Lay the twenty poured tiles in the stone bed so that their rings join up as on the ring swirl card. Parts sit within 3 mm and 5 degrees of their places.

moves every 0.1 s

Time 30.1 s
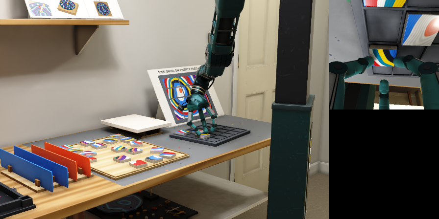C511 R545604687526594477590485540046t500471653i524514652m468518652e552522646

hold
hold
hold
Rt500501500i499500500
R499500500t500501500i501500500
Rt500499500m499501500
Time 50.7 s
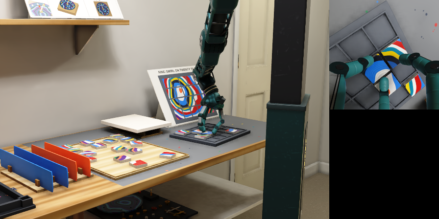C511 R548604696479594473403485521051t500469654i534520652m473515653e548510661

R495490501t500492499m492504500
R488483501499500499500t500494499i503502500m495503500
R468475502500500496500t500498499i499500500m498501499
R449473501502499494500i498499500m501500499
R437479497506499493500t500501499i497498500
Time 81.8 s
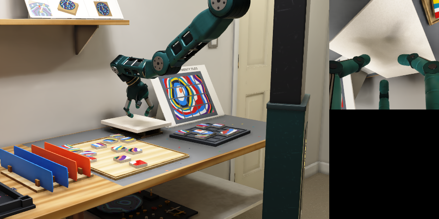C511 R471589713498587550406481530057t500463652i532518653m468518652e505529646

R449502457496485502500
R451502455496485502500
R455504452495485501500
R457504450495485501500
R462507447495484501500
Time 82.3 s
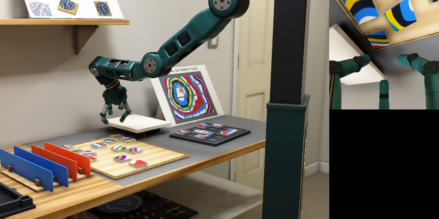C511 R446591688484590540402481505057t500463652i532518653m468518652e496530634

R467510444495484500500
R475515443494485499500
R482519446494487498500
R491519458495490498500
R497515472497493499500
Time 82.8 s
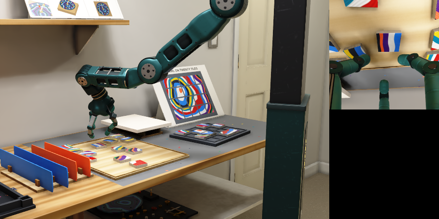C511 R437599661479594528403483484057t500463652i532518653m468518652e493533621

R500508487
R500503496
R500500500
hold
R500500500
R500504500
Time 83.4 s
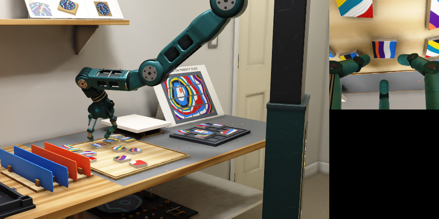C511 R437600659479594527403483483057t500463652i532518653m468518652e494535620

R500509500499500500500
R500511500
R500510501
R499508500
R499505500
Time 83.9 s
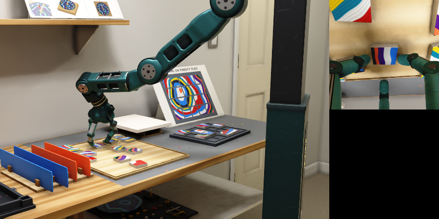C511 R437605659479594526403483483057t500463652i532518653m468518652e493534620

hold
hold
hold
Rt500510500i492495500
hold
Rt500508500
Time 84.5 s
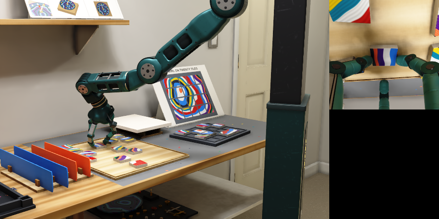C511 R436606659479594526403483483048t500470653i527515653m468518652e493533620

hold
Rt500502500i497498499
Ri495497498
R500501500t500504499i494496498
Ri492496497
Rt500505498i491495497
Rt500506498i490494496
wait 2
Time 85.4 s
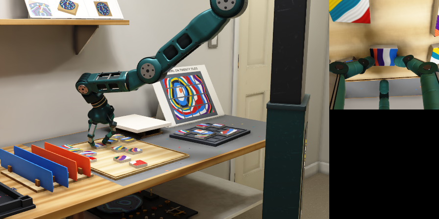C511 R436606659479594526403483483046t500472653i525515653m468518652e492533620

R500494500
R502487503500499500500
R508478519500495499500
R517472537500491499500
R527471549499489499500
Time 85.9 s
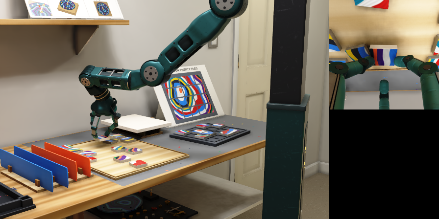C511 R440598666478594525404484476046t500471653i525514653m468518652e497536623

R536473553498489499500
R544477552497491499500
R549482548497493500500
R554488542496496500500
R558491538495498500500
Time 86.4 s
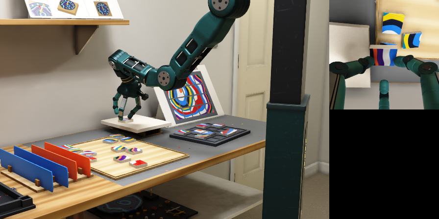C511 R462587692475596515409482463046t500471653i525514653m468518652e511542635

R561494534495499500500
R564497532495500501500
R565499529496501501500
R565499528497501502500
R565500526
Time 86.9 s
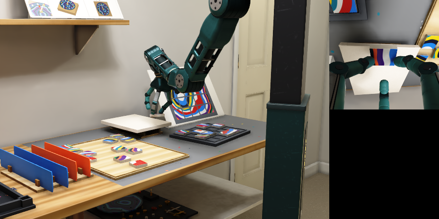C511 R495585708473596507409477465046t500471653i525514653m468518652e527545644

R566500525501500501500
R567501523503499500500
R567502522504499500500
R566504520504500499500
R567506518505500499500
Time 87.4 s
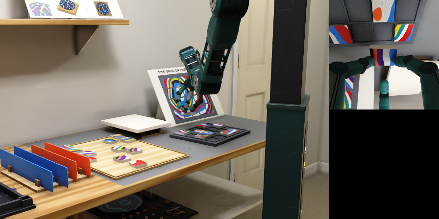C511 R530586721472595511410477463046t500471653i525514653m468518652e544548647

R567510516505499499500
R567514515505499499500
R565519514505500498500
R559522511505500499500
R546520507505500499500
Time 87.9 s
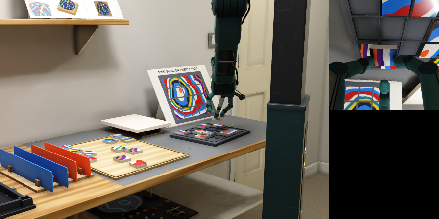C511 R564594729472594518410481460046t500471653i525514653m468518652e558548647

R530516504
R515509502
hold
hold
R499500500
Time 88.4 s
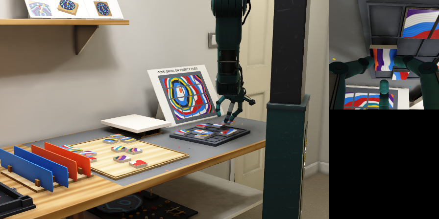C511 R573599730473594520410483460046t500471653i525514653m468518652e562548647

R499501499501501500500
R499505499
R499508499502502500500
R500510499
R500511499
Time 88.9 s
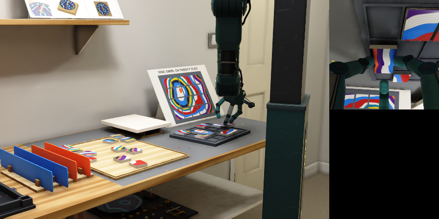C511 R572601730473594523409483461046t500471653i525514653m468518652e561549645

R500509499
R500506499
R500502500
hold
hold
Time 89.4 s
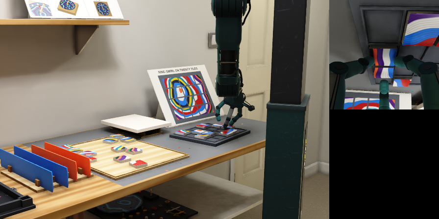C511 R572604730473594523409484461046t500471653i525514653m468518652e561550645

R500500500500500501500t500501500i499500500
Rt500499500
R500500500500500500500i501501500m499501500
R500498500t500498500i502501500m498501500
R500493500t500497500i503502500m497502500
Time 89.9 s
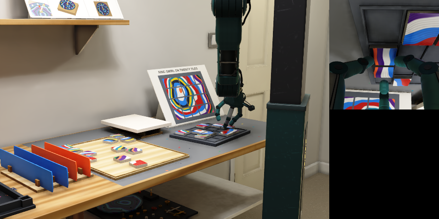C511 R572604730473594523409483461049t500470653i526515653m467519652e561550645

R497486499500499500500t500492500i506504500m495503500
R481480493498493499500t500494500m497502500
R464477486497487497500m499500500
R449477480497483496500m502499500
R442479476498480497500m503498500
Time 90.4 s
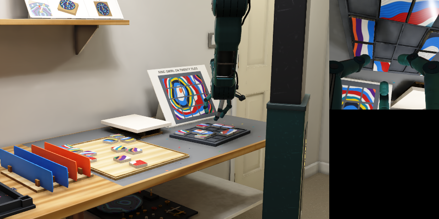C511 R556593723474595515417486445059t500463653i532518653m465520652e556552642

R439483474498478497500t500500499m504498500
R439488472499477498500
R439493471500477498500
R439496470501477499500
R438497469502476499500
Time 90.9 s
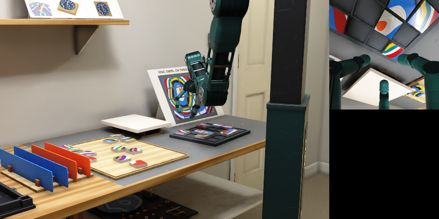C511 R525588708474597505446490417057t500463652i532518653m468518652e546556633

R438498469502476500500
R439498470502476500500
R439498469502476500500
R440498469502476501500
R440500468501476501500
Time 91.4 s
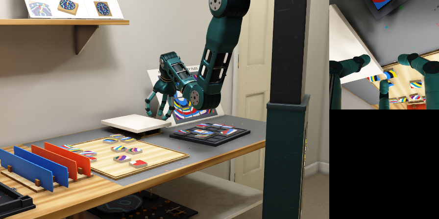C511 R493587691475597498486494401057t500463652i532518653m468518652e539558625

R441504469501476500500
R441509470500477499500
R445519474498479498500
R451528479497481497500
R466528486497486497500
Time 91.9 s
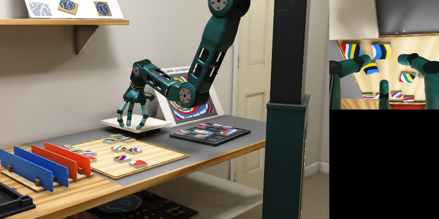C511 R465596677483598487524491403057t500463652i532518653m468518652e528555624

R481522493497492498500
R493512498
R499504500
hold
R500500501500500500500
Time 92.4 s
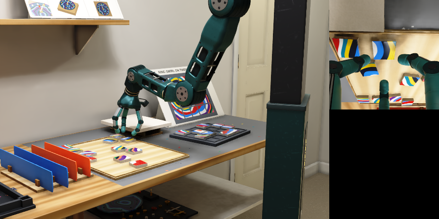C511 R463601675484597484528489405057t500463652i532518653m468518652e525554625

hold
hold
hold
hold
R501504499
R501509499501501500500
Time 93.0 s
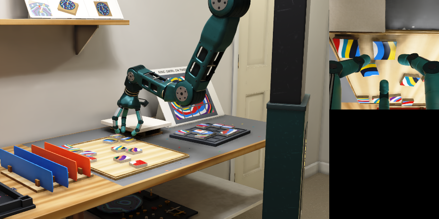C511 R462601676484597484528489405057t500463652i532518653m468518652e525554625

R501512499
R500511499
R500508500
R500505500
R500503500
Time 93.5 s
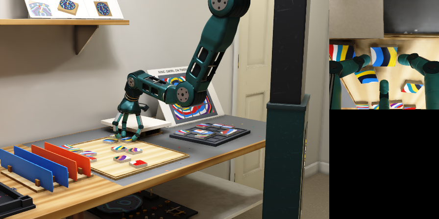C511 R463606675484598485527489404057t500463652i532518653m468518652e526554624

hold
hold
hold
Rt500509500i492495499
hold
hold
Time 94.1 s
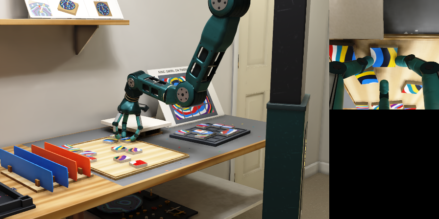C511 R463606675484598485527489404047t500471652i526515652m468518652e526554624

Rt500504500i496498500
Rt500503501i495497500
Rt500504501i493496500
Rt500505500i492495499
Rt500505499i490494497
Rt500506497i489494495
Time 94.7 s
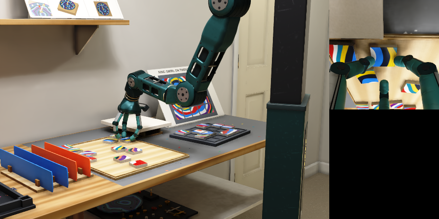C511 R463606675484598485527490404046t500472654i525514654m468518652e526554624

Rt500506495i489494494
hold
hold
R500493500
R499486501498503501500
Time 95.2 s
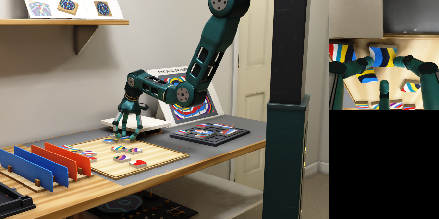C511 R463604675484598484527489404046t500470652i524514652m468518652e526554624

R495483505493513506500
R492483508487523511500
R490481512482531514500
R489480514480534515500
R490480517479536515500
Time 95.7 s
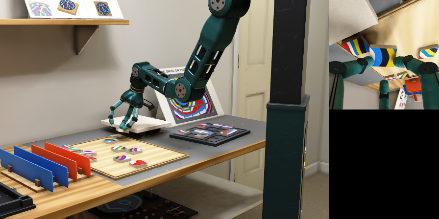C511 R457595680454585474486464408046t500470652i524514652m468518652e525552630

R492481519478536514500
R495481523478536513500
R499482526478536511500
R505485530479537509500
R510489533479539508500
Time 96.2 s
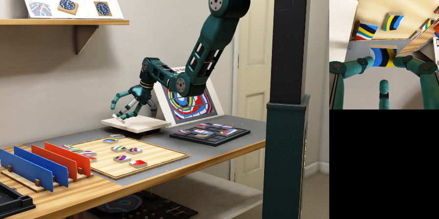C511 R456585694424563487448428454046t500470652i524514652m468518652e527548639

R516492535479539507500
R520494537480539506500
R526497538481540504500
R530499540481540502500
R535502539481540501500
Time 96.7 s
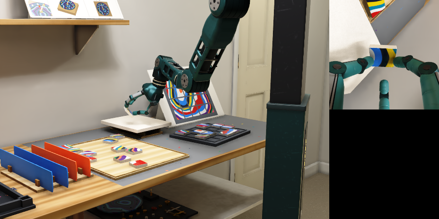C511 R466583713421558519444418516046t500470652i524514652m468518652e531546646

R538502539482541501500
R541502537483541501500
R544502535483542500500
R546502531483541499500
R548503527483541499500
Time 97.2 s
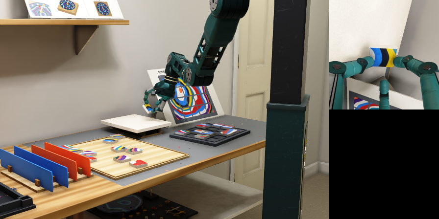C511 R491585734451571552484435574046t500470652i524514652m468518652e536541654

R549503522482541499500
R550503516482541498500
R550502508481541498500
R549503501480540497500
R548503493479539497500
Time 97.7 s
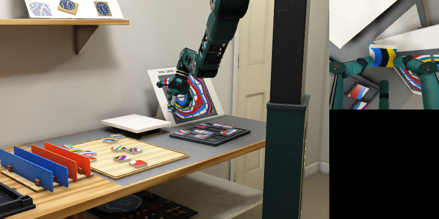C511 R518587739492589544543463582046t500470652i524514652m468518652e541534663

R547505486478539496500
R547509477477538495500
R547512470476536495500
R546517462477532496500
R543520461480527496500
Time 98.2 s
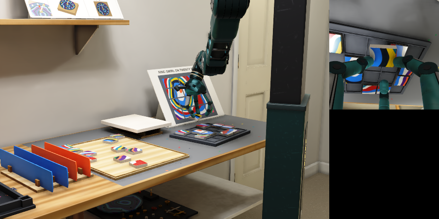C511 R543594724516599501585486551046t500470652i524514652m468518652e550531666

R533519466485519497500
R521514476490512498500
R509508488
R503503496498501499500
R500500500
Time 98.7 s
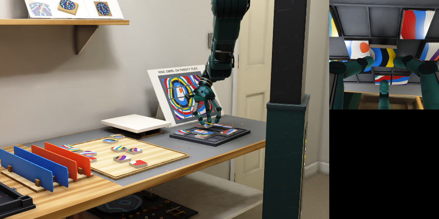C511 R551599715518597486591489539046t500470652i524514652m468518652e556534664

hold
R500501500
R500505502499500499500
R500508502497499499500
R500510502
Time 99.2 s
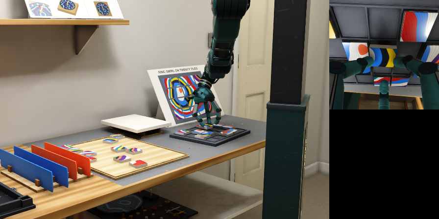C511 R551601715519597483591489540046t500470652i524514652m468518652e555531667

R500510501
R500508500500500500500
R500505499
R500502500
hold
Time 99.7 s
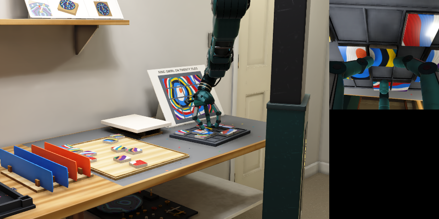C511 R551605715519597483591489540046t500470652i524514652m468518652e555528669

hold
Rt500502500i500500501
Rt500501500i500500501
Rt500499500i501500500
R500499500t500498500i501501499m499501500
R500495500t500497500i502501499m498501500
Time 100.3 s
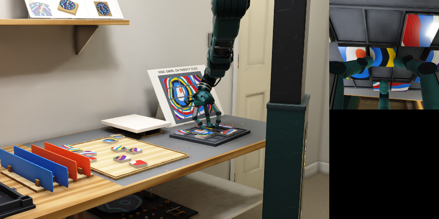C511 R551604715519597483591489540047t500469652i524514652m468518652e555528669

R497490500499500500500t500495500i507504500m497502500
R483482498496502500500m499501500
R467474496493504500500m501500500
R452473492490505501500m502499500
R443478486489504502500m502499500
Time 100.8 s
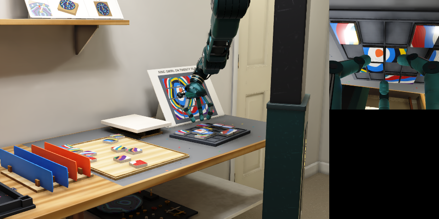C511 R539595713518595474593493537056t500464652i531518653m467519652e549525670

R439485480489502503500t500499500
R438490475490501505500
R440494471491499507500
R442498468492497508500
R443500465492495509500
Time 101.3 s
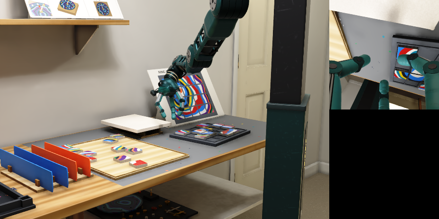C511 R508590699510590458592507538056t500463652i531518653m468518652e535525668

R444500463493493510500
R446500460495491511500
R447501458496490511500
R448500457498489512500
R449498456499489513500
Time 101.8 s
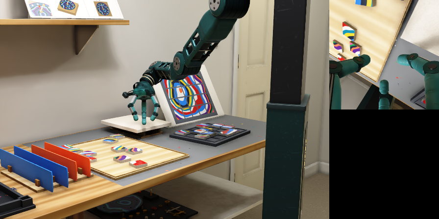C511 R479589678502587452582527551056t500463652i531518653m468518652e523532658

R450499454500489513500
R451499454501489513500
R452501453502489513500
R453503451503490514500
R455506451504493514500
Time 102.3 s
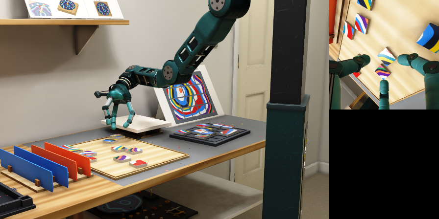C511 R453590654491588453562542567056t500463652i531518653m468518652e514539644

R456509451504495513500
R460515452505497512500
R464520455505498511500
R474520466504500508500
R484516478503501505500
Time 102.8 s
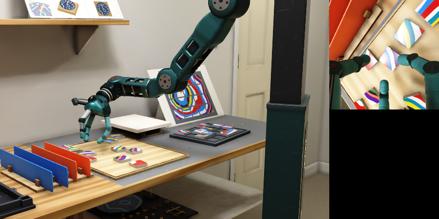C511 R434597630477588460549547574056t500463652i531518653m468518652e510544630

R492509490
R498504497
hold
hold
R501504500
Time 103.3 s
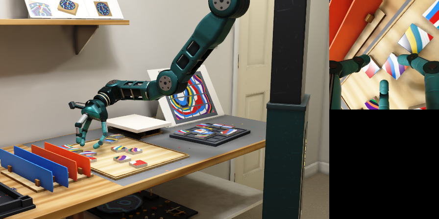C511 R432600627474588461548547574056t500463652i531518653m468518652e510545628

R501509500499500501500
R501511500
R500510500
R500508500
R500506500
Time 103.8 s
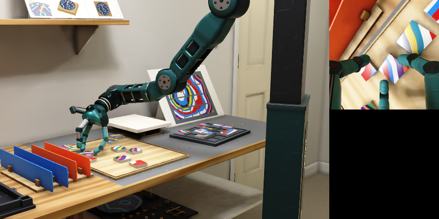C511 R432605627474588460548548574056t500463652i531518653m468518652e509544629

hold
hold
hold
Ri492496500m508495500
hold
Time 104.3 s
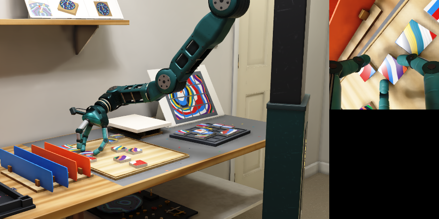C511 R432605627474588460548548574052t500463652i528516653m471517653e509544629

hold
Ri496498500
Ri494496499m505497500
Ri492495498m508496499
Ri490494497m510494498
Ri488493495m512493496
Ri486492493m513492494
Ri485491493m514492493
hold
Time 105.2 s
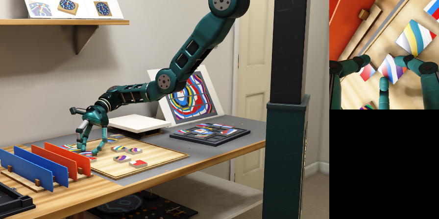C511 R432605627474588460548548574048t500463652i526515653m474515653e509544629

hold
R500495500
R501488501502499501500
R505483504508495505500
R511482508515490510500
